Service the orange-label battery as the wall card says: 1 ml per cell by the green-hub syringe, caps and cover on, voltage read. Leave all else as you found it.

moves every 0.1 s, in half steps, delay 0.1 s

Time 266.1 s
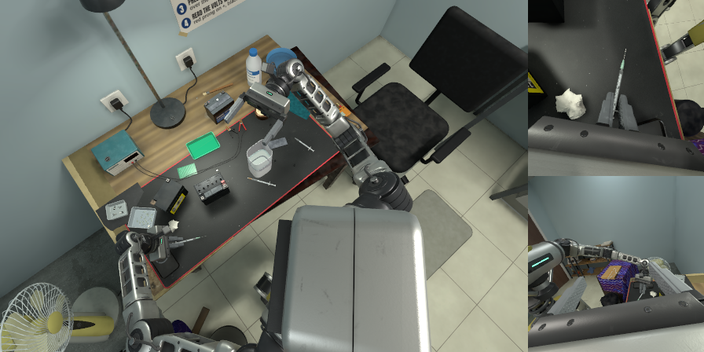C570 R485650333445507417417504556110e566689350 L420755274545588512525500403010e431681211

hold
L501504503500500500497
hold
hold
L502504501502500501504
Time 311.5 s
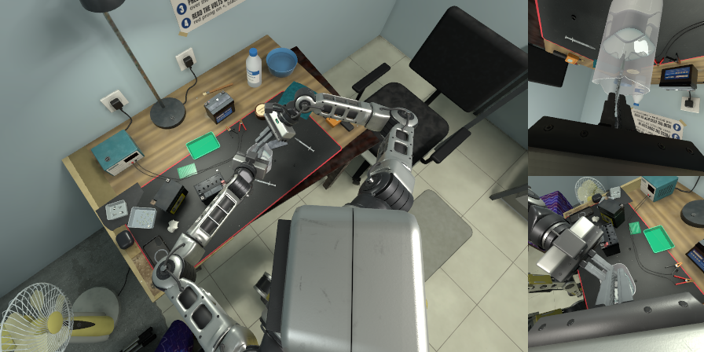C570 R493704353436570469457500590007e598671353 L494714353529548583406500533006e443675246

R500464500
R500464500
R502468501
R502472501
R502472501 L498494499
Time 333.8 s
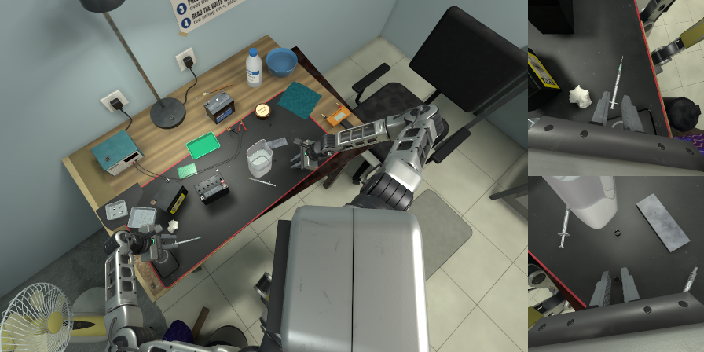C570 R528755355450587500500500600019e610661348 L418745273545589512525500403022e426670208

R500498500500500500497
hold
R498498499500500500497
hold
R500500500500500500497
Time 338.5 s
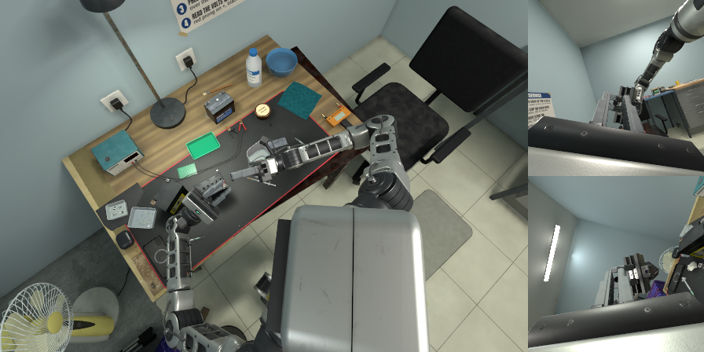C570 R473688316411475461462587532009e589679352 L470687309574454549567550445022e446699214

L514502512
L513502513
L511500512
L507500507
L504500505
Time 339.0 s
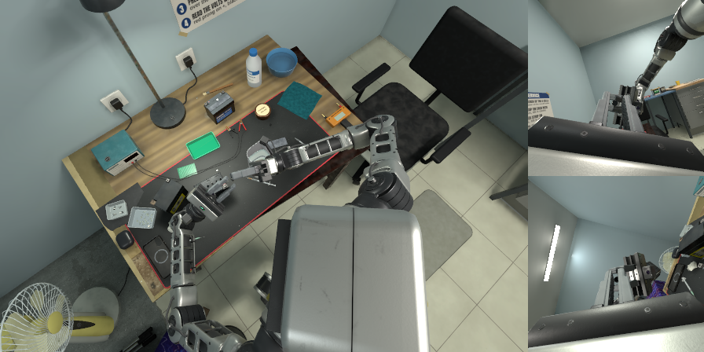C570 R473688316411475461462587532009e589679352 L474687312574454549567550445022e447699216

hold
L502500501
L501500498502500501497
L501500498502500501496
hold
hold
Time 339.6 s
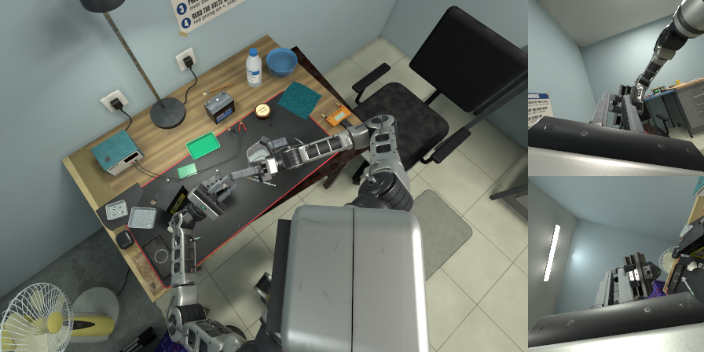C570 R473688316411475461462587532009e589679352 L474687312575454548567550445022e447700217

hold
hold
L500500500500500500497
hold
L500500500500500500497
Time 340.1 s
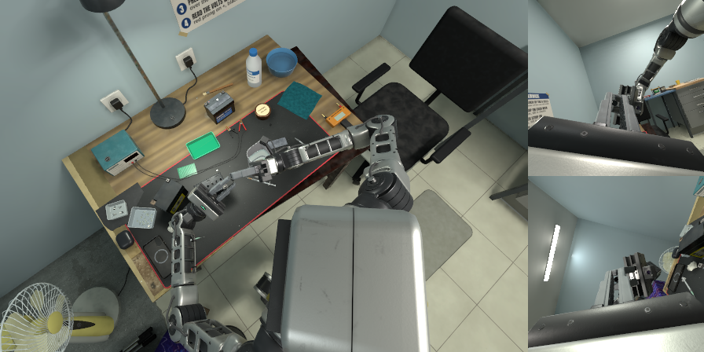C570 R473688316411475461462587532009e589679352 L474687312575454548567550445015e447700217

hold
L500500500500500500497
hold
hold
hold
R500500500500500500511
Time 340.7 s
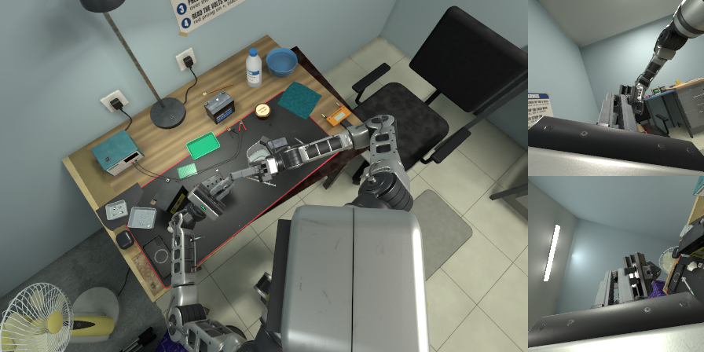C570 R473688316411475461462587532009e589679352 L474687312575454548567550445010e447700217

hold
hold
hold
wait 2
R509500508 L493500493497500501497
R519502515501498498500 L486502485
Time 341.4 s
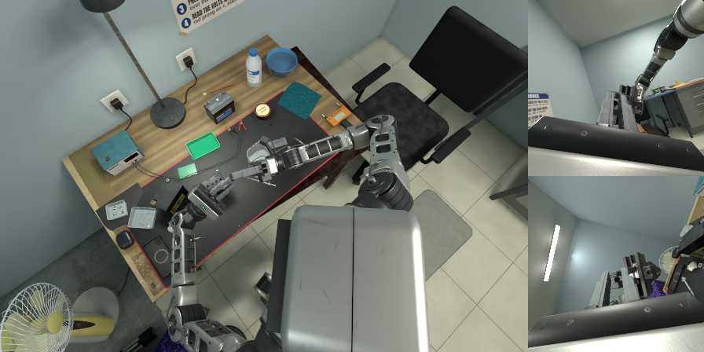C570 R473688317411475461462587532020e589679352 L474687312575454548567550445009e447700217

R535508516507498497500 L480506484495498504500
R548512511515496496500 L477512487488500507500
R562520498522494493500 L478520497481500511500
R568524488528492490500 L481528507476500515500
R569528479531490490500 L486534517473500518500
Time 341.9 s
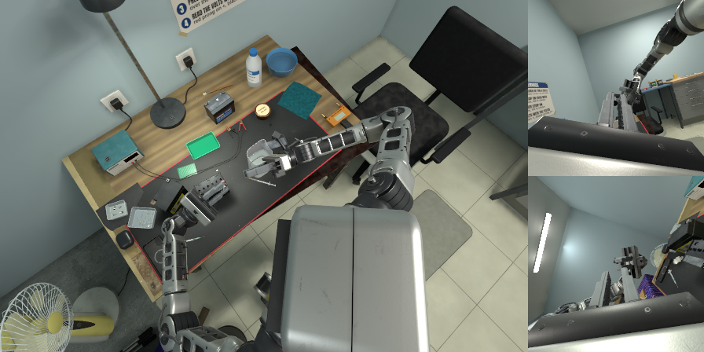C570 R486691319412485455464583542020e597670353 L468691310577465554564548439009e444697212

R568530478532490488500 L490536522470500519500e472468510
R566534484534490489500 L490536525470500519500
R563538496534490489500 L489536524470500519500
R554542513535490487500 L490536525470500519500
R549546528535490487500 L490536525470500519500
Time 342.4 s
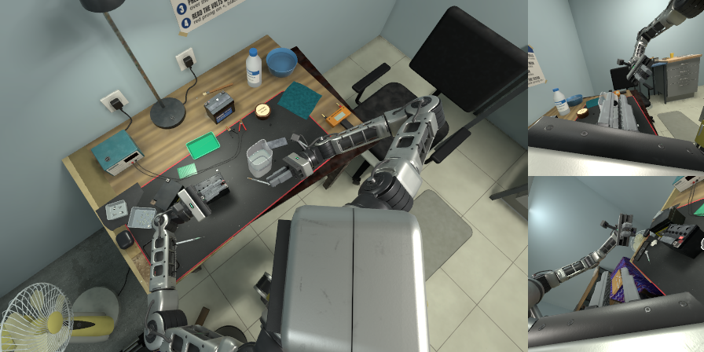C570 R504700316416510447468570563020e608655351 L465701316581494559556539427009e437689214

R545550537532490488500 L489536524470500519500
R542552545532490488500 L490536522469500518500
R538550547534490489500 L490536522468500519500
R534550550535492487503 L490536522469500520500
R524552550535492487500 L487534523470500519500
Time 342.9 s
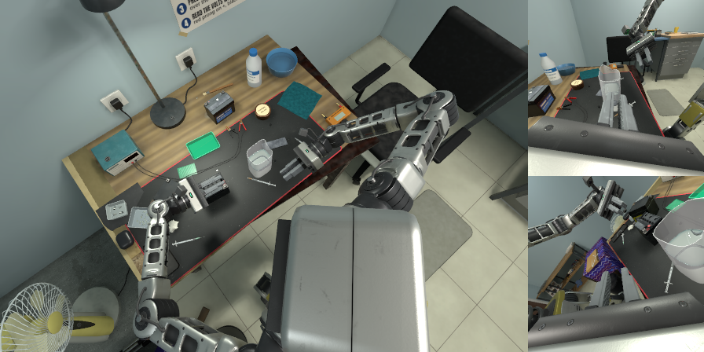C570 R515714327423536447468550580022e612648349 L463710322579525556550526417009e433681222

R512552554535490487500 L488534521470500519500
R498552557532490488500 L488536521470500519500
R487550559532492488503 L490536522470500519500
R482550558535492487500 L490536522470500519500
R481550560535490487500 L488538521473500518500
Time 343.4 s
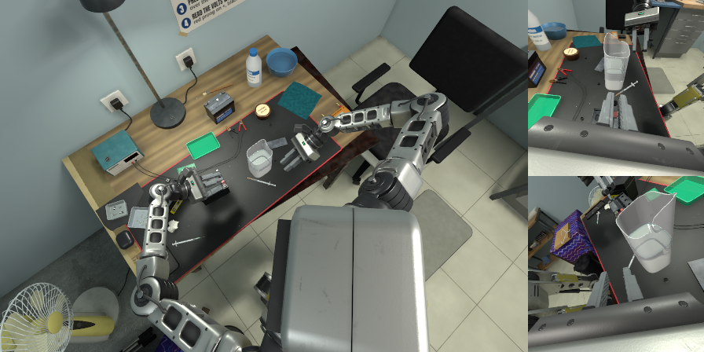C570 R516728342433560456465527590026e609652351 L459720328573552545547510412009e434672234

R481552560535490487500 L490540518477500516500
R482552558534492489500 L494538513482500512500
R484552549528494490500 L496532507490500508500
R489550538522494493503e468522512 L498524503495500504500
R494540523513496495500 L499514502
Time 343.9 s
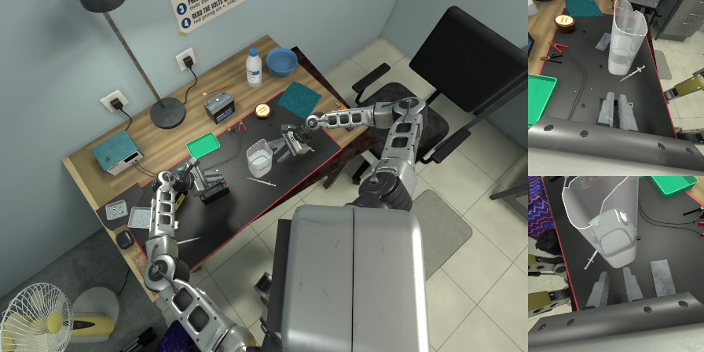C570 R511741356442576470460505591026e601661354 L457729331566566535546501411009e440670247

R497528512507498497500
R501516503
hold
R500500500
hold
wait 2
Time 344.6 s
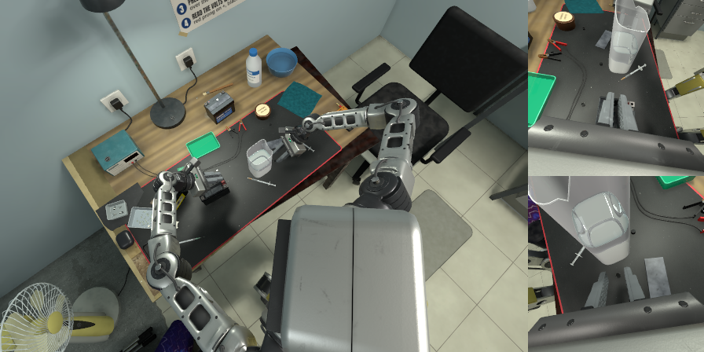C570 R510747359444579473458501591029e598664355 L457731331566567534546500411009e441671248

L501506498
L501510498
L500512500
L502510501
L503506502499498502500
L506502502496498507500
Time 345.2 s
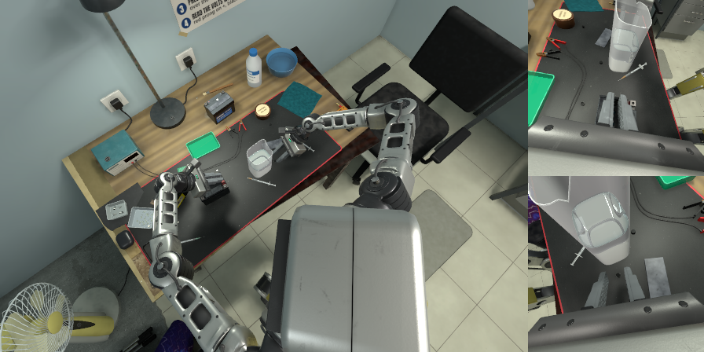C570 R510747359444579473458501591029e598664355 L457733331566567534546500411009e442672248

L506502502492500516500
L503504502490500522500
L503504502489500524500
L502506501488500521500e502468516
L500504500492500512500
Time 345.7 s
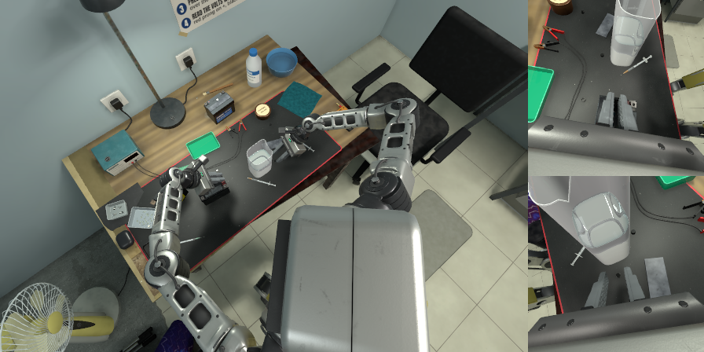C570 R510747359444579473458501591029e598664355 L458734332554579529547500412009e441667249

hold
hold
hold
L500502500500500500506
L500500500
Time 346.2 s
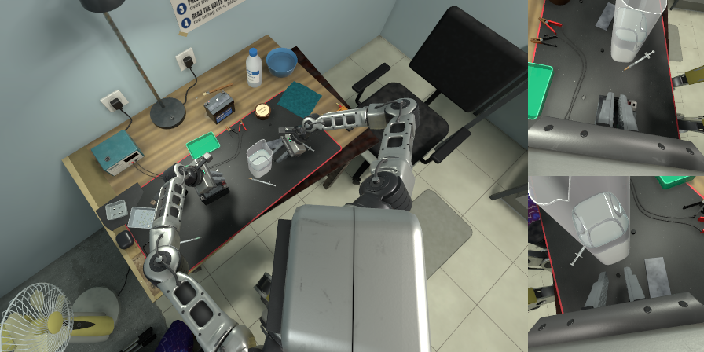C570 R510747359444579473458501591029e597663355 L458734332550582526547500412013e441664251

hold
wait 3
L502496501500502500500
L501492503500502500485
hold
hold
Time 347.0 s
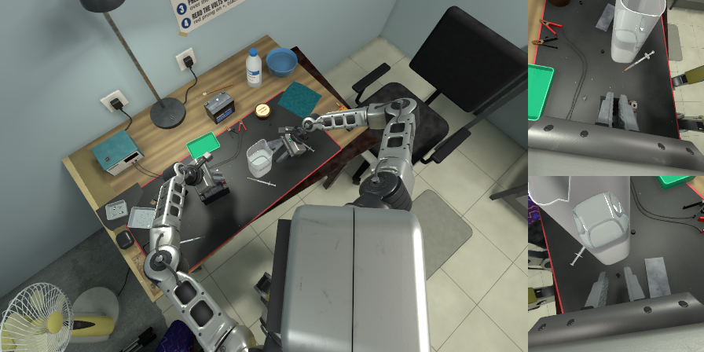C570 R510747359444579473458501591029e597663355 L458734332550582526546500411011e441664251

L500502500
L500506500
L501514498
L501518498
L501524498
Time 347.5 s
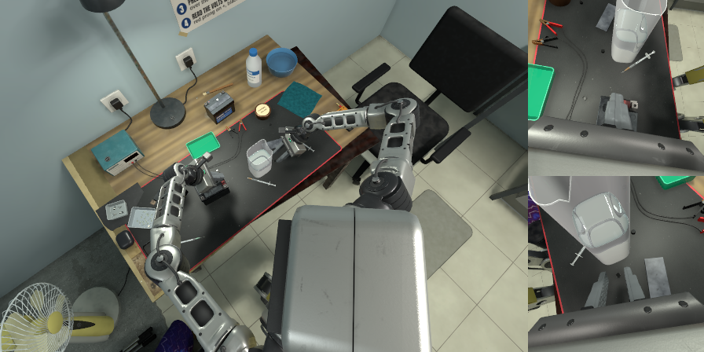C570 R510747359444579473458500591029e597663355 L458734332550582527546500411000e442664251

L501526498
L501524498
L501520498
L501506498
L501492498498500503500
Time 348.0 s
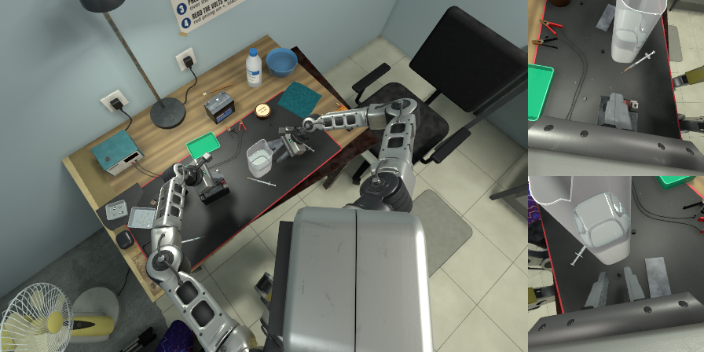C570 R510747359444579474458500591029e597663355 L458734332551582527546500411000e442665251

L501480498
L500474500
L500484500
hold
hold
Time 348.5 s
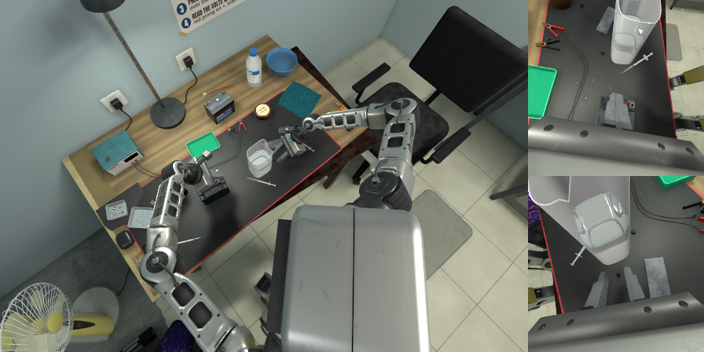C570 R510747359444579473458501591029e598663355 L458730332550583526546500411000e440662250

hold
R498506499500500500497
R494512498500500500496
R491520496500500500497
R489526495
R491524496502502501497
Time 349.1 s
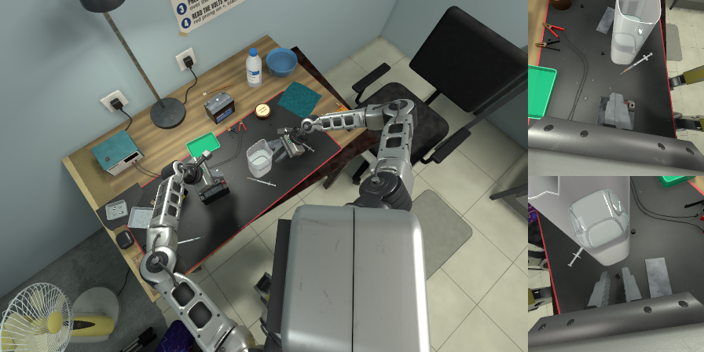C570 R509749359444579473458501591023e596665355 L458730332550583526546500411000e440662250

R496520499
R498514499
R498508499
hold
hold
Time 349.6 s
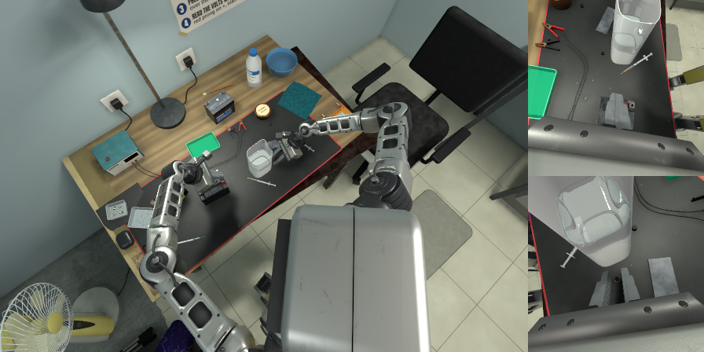C570 R507754358444579474458500591020e594668355 L458730332550583526546500411000e440662250

R502500501500500500497
R500500500500500500496
R500500500500500500497
hold
R500500500500500500497
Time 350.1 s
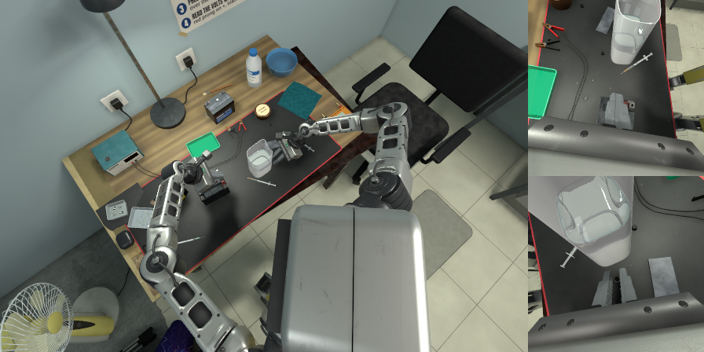C570 R508754358444579474458500591014e594668355 L458730332550583526546500411000e440662250

hold
R500500500500500500497
hold
hold
hold
R506488506500500500497 L500490500501500498500
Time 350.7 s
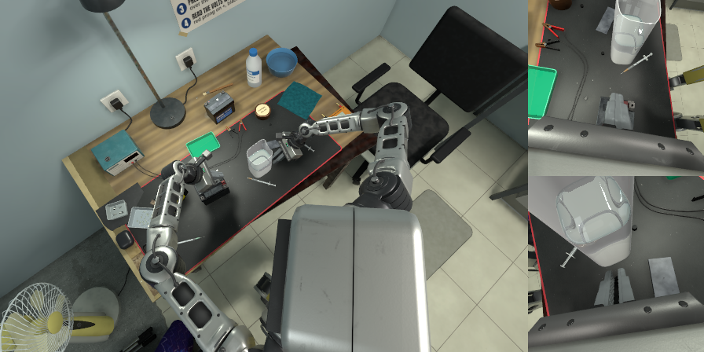C570 R508754358444579474458500591009e594668355 L458730332550583526546500411000e440662250

R514474512500500500505 L498476499502500497500
R522454517498500499500 L498464496507496493500
R527436518494500498500 L497456493515492488500
R524418518487504498500 L497452491520490485500
R520408513479506498500 L498452489523488480500
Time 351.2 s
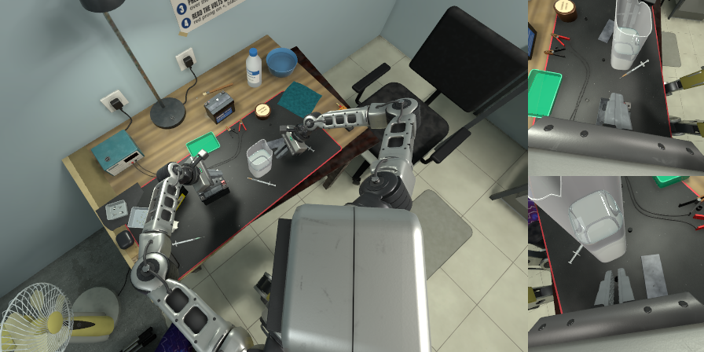C570 R512745362444579473459502591009e599662355 L458723332553578532549503413000e436660245

R512402508472508498500 L497454486525486478500
R503400502466510496500 L496454485526484479500
R500400500463512497500 L496452485527486477500
R498400499465512498500 L496454485527486477500
R494404498465512498500 L495454487527486477500
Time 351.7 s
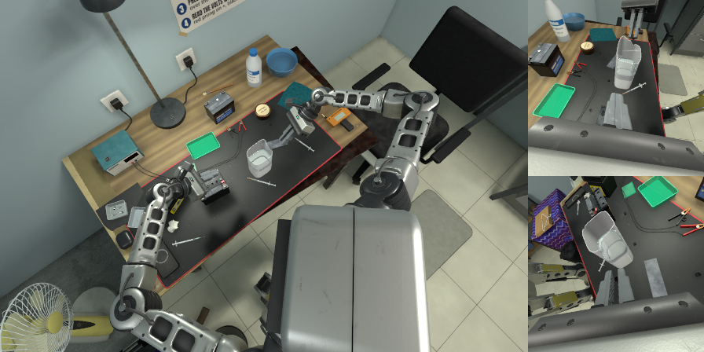C570 R515718364443571458467527591009e605653354 L457710328560557556561512422000e428664227

R488412492463512497500 L496454485527486477500
R475432480463512497500 L494454484526486479500
R457452466465512498500 L493454481526486479500
R438474453465512498500 L493456478527486477500
R427490444465512498500 L492462476527486477500
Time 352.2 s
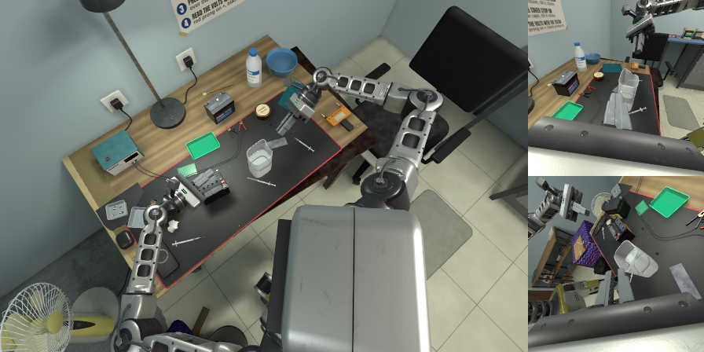C570 R511698361440558445477554581009e604652354 L456699324560531574573517433000e428673211

R420500439463512497500 L491466470527486477500
R420502439465512498500 L492468466527486477500
R419500438465512498500e453530512 L491472463525486478500e529544450
R420498439466512496500 L490472462525486478500e534544453
R421490442466512496500 L487472462527486477500e544550457
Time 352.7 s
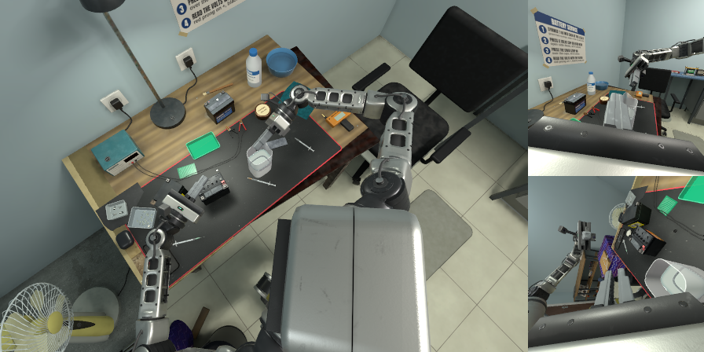C570 R488696343434537435488581558009e592661358 L454688315551496586585515450000e434685197

R425480442465514498500 L490472462529486479511e549552463
R429468445465514498500 L490472462527486477500
R430458446465512498500 L490470462527486477509
R431450449465512498500 L491470470526486479500
R433446450465512498500 L495470479525486481500
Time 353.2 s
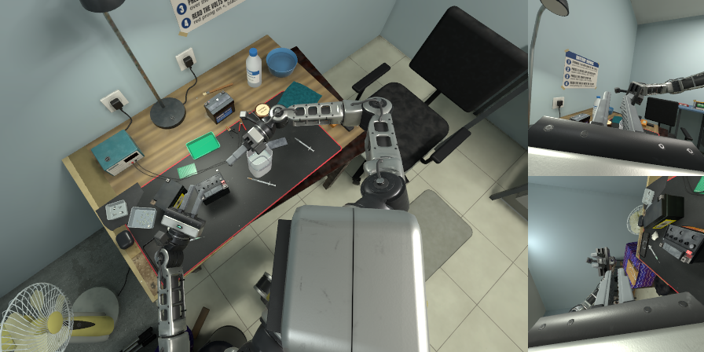C570 R468690327427517434496595530009e579669359 L450680304535465587593507465020e447698187

R439450454468512498500 L498474496520490485500
R448458460472510498500 L502480511513492487500
R461470471479508498500 L505488521507496493500
R475480480487504498500 L507496522
L504500515
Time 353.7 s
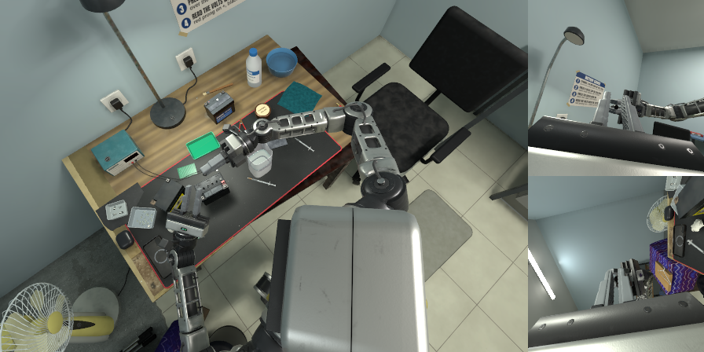C570 R452677315421502439500600503009e567673359 L450674304522448582597500474020e457707190

R497498498 L503500507500500500500
hold
hold
L501500503
L503502507
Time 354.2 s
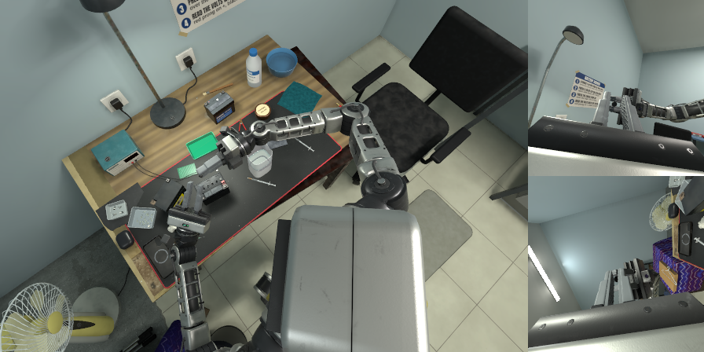C570 R451676314421500439500600500009e566673359 L451674306522447582597500474020e458707192

L505502513
L506500516
L506500516
L505502513
L503502509
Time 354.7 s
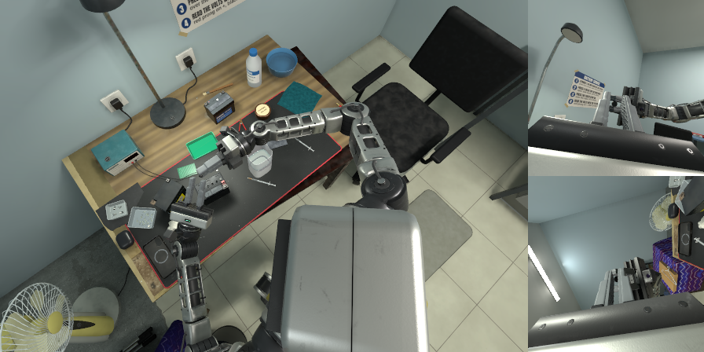C570 R451676314421500439500600500009e566673359 L452674310522447582597500474020e458708195

L503500507
hold
hold
L500500500500500500497
L500500500500500500496
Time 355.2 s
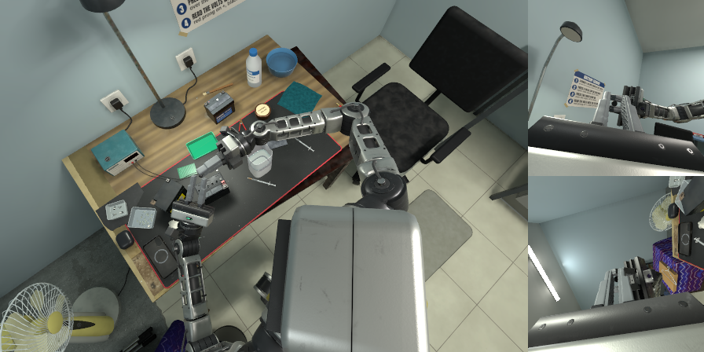C570 R451676314421500439500600500009e566673359 L453674311522447582597500474020e458708196

L500500500500500500497
hold
L500500500500500500497
hold
L500500500500500500497
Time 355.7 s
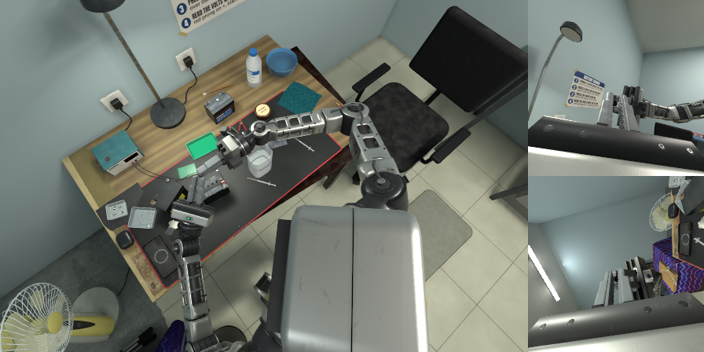C570 R451676314421500439500600500009e566673359 L453674311522447582597500474011e458708196

hold
L500500500
hold
hold
R500500500500502500511 L500500500500500500496
L500500500500500500508
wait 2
